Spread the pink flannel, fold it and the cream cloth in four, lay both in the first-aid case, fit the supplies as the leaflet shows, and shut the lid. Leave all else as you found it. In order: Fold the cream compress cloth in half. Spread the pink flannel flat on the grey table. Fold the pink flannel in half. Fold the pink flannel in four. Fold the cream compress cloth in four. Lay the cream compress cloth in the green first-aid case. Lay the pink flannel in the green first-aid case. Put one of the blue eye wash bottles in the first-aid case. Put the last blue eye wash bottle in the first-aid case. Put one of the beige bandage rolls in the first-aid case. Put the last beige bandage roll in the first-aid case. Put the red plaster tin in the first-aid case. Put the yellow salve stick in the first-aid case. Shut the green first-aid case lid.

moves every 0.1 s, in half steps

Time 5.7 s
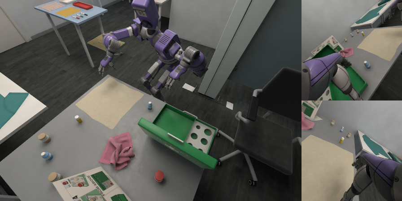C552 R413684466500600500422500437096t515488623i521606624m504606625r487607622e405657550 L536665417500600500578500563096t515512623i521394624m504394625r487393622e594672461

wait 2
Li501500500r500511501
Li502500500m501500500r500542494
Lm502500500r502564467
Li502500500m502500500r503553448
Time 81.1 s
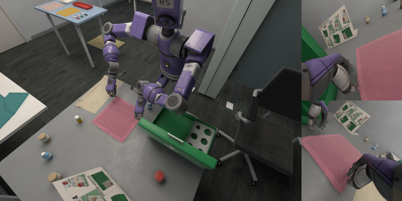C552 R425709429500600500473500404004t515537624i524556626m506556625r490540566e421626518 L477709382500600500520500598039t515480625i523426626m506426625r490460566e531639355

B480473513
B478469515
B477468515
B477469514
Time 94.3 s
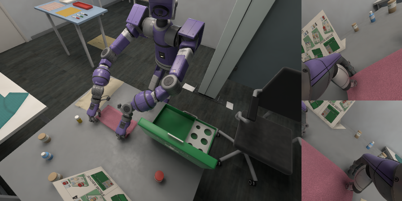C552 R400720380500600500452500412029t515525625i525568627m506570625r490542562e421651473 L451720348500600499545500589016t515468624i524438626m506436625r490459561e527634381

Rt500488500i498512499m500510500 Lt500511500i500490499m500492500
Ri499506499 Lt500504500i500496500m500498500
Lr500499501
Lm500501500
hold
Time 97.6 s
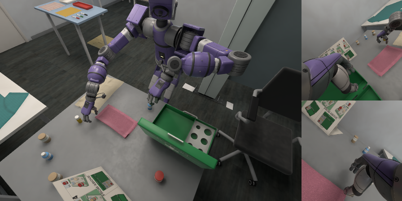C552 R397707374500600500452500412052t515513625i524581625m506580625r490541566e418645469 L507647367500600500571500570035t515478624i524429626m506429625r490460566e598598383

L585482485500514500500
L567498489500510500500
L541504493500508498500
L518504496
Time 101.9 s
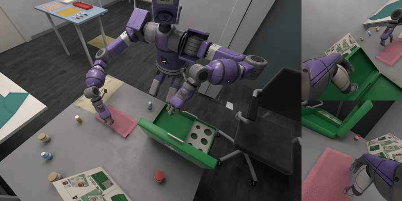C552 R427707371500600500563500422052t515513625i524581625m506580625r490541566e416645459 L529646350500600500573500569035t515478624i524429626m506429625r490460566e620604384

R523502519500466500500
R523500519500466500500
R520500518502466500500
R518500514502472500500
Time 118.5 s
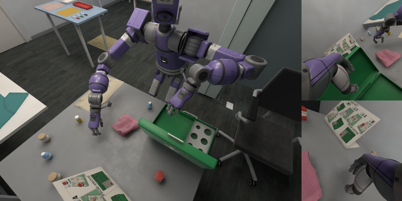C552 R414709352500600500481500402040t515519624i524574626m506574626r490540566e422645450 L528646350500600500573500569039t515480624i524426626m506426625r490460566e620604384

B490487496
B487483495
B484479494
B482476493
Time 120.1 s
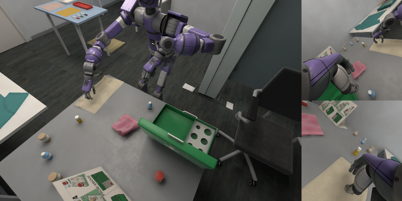C552 R383709425500600499471499404040t515519624i524574626m506574626r490540566e400645523 L496646411500600500579500561039t515480624i524426626m506426625r490460566e589604437

B476469491
B478472491
B480475492
B483477493
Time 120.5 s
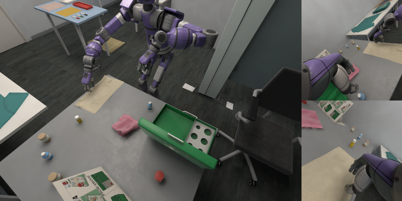C552 R376709445500600499468499405040t515519624i524574626m506574626r490540566e396645542 L489646428500600500581500559039t515480624i524426626m506426625r490460566e583604450

B486480494
B489485496
B491489497
B495494498
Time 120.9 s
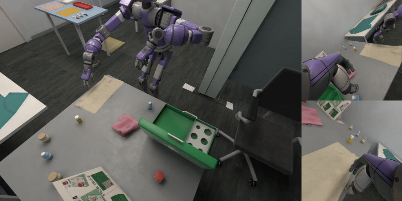C552 R372709456500600499467499406040t515519624i524574626m506574626r490540566e394645552 L484646438500600500582500557039t515480624i524426626m506426625r490460566e579604458

hold
hold
hold
hold
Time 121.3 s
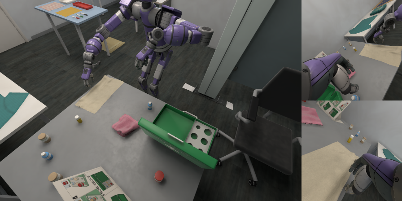C552 R371709457500600500467500406040t515519624i524574626m506574626r490540566e394645552 L484646438500600500582500557039t515480624i524426626m506426625r490460566e579604458

hold
hold
hold
L482514500500498500500
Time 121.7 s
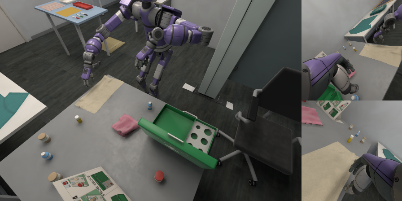C552 R371709458500600500467500406040t515519624i524574626m506574626r490540566e394645552 L484646439500600500582500557039t515480624i524426626m506426625r490460566e579604458

L464530501500496500500
L443548499500494500500
L429558497500492500500
R502500498 L423564498500492500500
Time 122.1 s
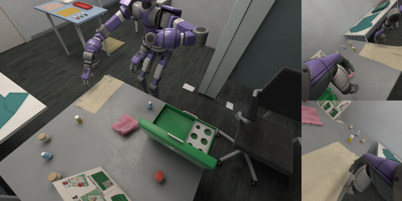C552 R371709458500600500467500406040t515519624i524574626m506574626r490540566e394645552 L475654438500600500580500560039t515480624i524426626m506426625r490460566e568602450

L421564500500492502500
R502500500 L419566500498492502500e402506462
L421564498498492500500
R502500500 L419566498500492500500
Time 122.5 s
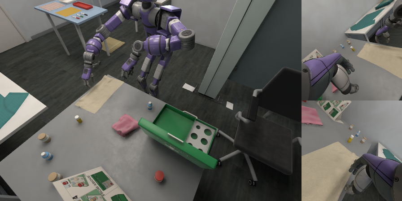C552 R372709457500600500467500406040t515519624i524574626m506574626r490540566e394646552 L458668438500600500576500565039t515480624i524426626m506426625r490460566e547603442

L419564498500492502500
L419564498498492502500
L419566498498490500500
R502500500 L421564498498490500500e406536506
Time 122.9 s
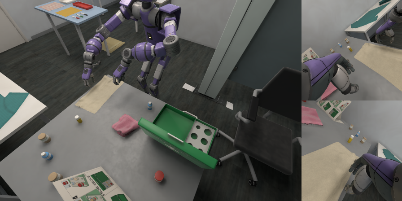C552 R372709457500600500467500406040t515519624i524574626m506574626r490540566e394646552 L438684438500600500572500570039t515480624i524426626m506426625r490460566e527611440

L419566498498492502500e407538514
R502500498 L419566496500492502500e410542519
L421566496500492500500
L425562497498492500500
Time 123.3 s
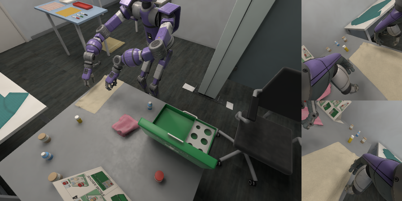C552 R372709457500600500467500406040t515519624i524574626m506574626r490540566e394646552 L421698438500600501567499574039t515480624i524426626m506426625r490460566e507620444

R500498500 L427558497498492500500
L443546497498494502500
R502500500 L457532497498496502500
L479516497
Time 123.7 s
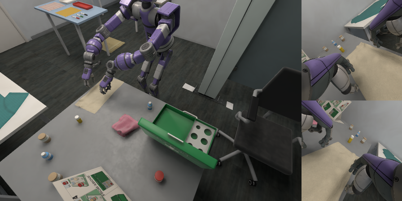C552 R372709457500600500467500406040t515519624i524574626m506574626r490540566e394646552 L408708437500600500564500577039t515480624i524426626m506426625r490460566e493628452

L494504499500498500500
hold
hold
hold
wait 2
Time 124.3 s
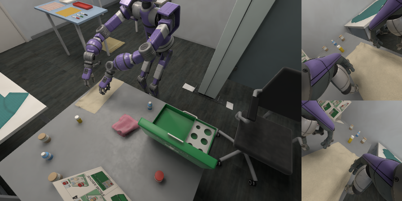C552 R373709457500600500467500406040t515519624i524574626m506574626r490540566e394646552 L408709437500600500563500578039t515480624i524426626m506426625r490460566e492629453

R504526498 L501526504
R506550497 L499550508e488524516
R508560497 L501560510e484530520
R506548497 L499548506
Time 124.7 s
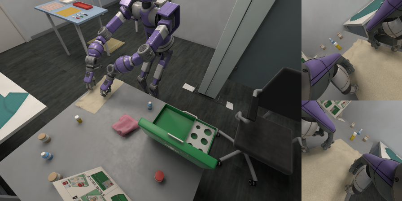C552 R374718456500600500467500406040t515519624i524574626m506574626r490540566e397649550 L408718439500600500563500577039t515480624i524426626m506426625r490460566e490633455

R506536497 L501540504
R502524500 L500532502
R498510500
R498508500 L502514502
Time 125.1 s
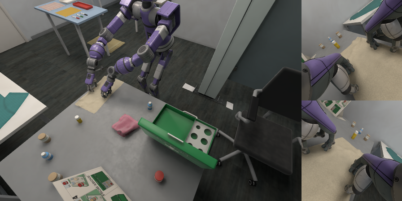C552 R374722456500600499467499406040t515519624i524574626m506574625r490540566e400650547 L407722439500600500563500578039t515481624i524426625m506426625r490460566e489637458

L502514500i500499500
Rm500501500 Lt501500501
Lm500499501
Li500498500
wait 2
Rt500505500i500495500m500496500 Lt501495500i500504500m500505500
Rm500495500
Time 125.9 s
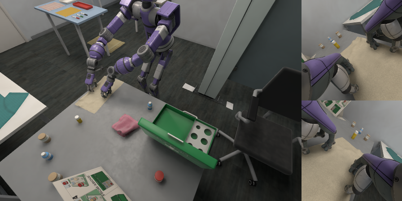C552 R374722456500600499467499406039t515519624i524573626m506573625r490540566e400650547 L407722439500600500563500577039t514481625i523426625m506426625r490460566e489637458

Ri500494500
Rt500504500i500494500m500495500 Lt501498500i500504500m500505500
Rt500504500i500494500m500495500 Lt501500500i500504500
Ri500494500m500495500 Li500504500m500504500
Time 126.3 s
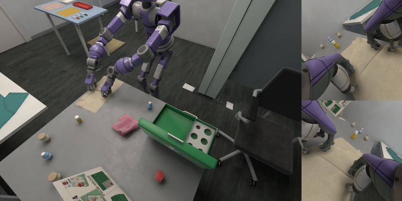C552 R374722456500600499467499406029t515523624i524567626m506568625r490540566e400650547 L407722439500600500563500577034t514480625i523430625m506432625r490460566e489637458

Rt500504500i500494500m500495500 Li500504500m500504500
Rt500504500i500494500m500495500 Li500504500m500504500
Rt500504500i499493500m500495500 Li500504500m500504500
Rt500505500i499493499m500495500 Li500504500m500504500
